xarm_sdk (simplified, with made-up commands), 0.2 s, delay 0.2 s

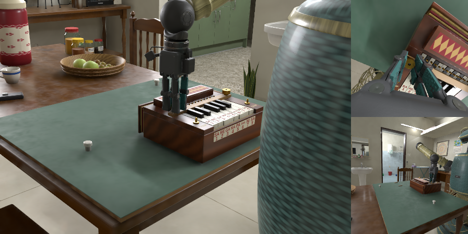R 541 -63 144, 0 1 -100, 19 -98 -1, 20. Base. Camera -169 682 508, 64 -68 -36, -72 -70 3
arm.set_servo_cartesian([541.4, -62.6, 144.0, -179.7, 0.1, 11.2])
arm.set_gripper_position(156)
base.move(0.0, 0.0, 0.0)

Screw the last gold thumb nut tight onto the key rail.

arm.set_servo_cartesian([542.5, -63.3, 144.0, -179.8, 0.1, -38.4])
arm.set_gripper_position(0)
base.move(0.2, 0.0, 0.0)
